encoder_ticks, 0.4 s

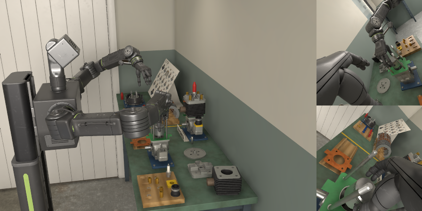R joints 101 35 -97 102 111 -47 -19, 486 6 167, 1 7 -100, 16 98 8, 56, tips 13 5 105, 20 73 106, 5 73 106, -9 34 55, -18 33 51. L joints 105 75 -79 108 131 -65 -33, 449 230 312, 11 -29 -95, -36 88 -31, 81, tips 13 10 103, 20 -89 104, 6 -90 105, -8 -34 55, -18 -33 50. Torso joints 621. Base. Camera 236 -1392 776, 16 93 -34, 98 -18 -2
3191,2442,943,3209,3306,1511,1830,56,13,5,105,20,73,106,5,73,106,-9,34,55,-18,33,51,3241,2907,1149,3278,3539,1303,1673,81,13,10,103,20,-89,104,6,-90,105,-8,-34,55,-18,-33,50,621,0,0,2048

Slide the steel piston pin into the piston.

3248,2457,970,3200,3371,1461,1824,56,13,5,105,20,73,106,5,73,106,-9,34,55,-18,33,51,3225,2836,1056,3320,3271,1454,1942,52,13,-11,104,20,-71,105,5,-73,105,-8,-34,55,-18,-33,50,621,0,0,2048
